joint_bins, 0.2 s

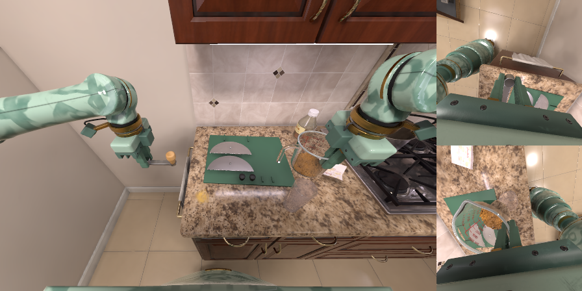R joints 116 68 -100 132 135 -110 9, 342 -275 304, 10 0 -99, -99 -1 -10, 4. L joints 94 52 -89 117 129 -113 12, 397 221 244, 0 1 -100, 100 -1 0, 21. Torso joints 463. Base. Head 0 45. Camera 112 0 593, 71 0 -71, 0 -100 0

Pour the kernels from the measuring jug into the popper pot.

128 129 128 128 128 128 127 0 128 127 128 128 128 128 129 0 128 127 116 128 128 128
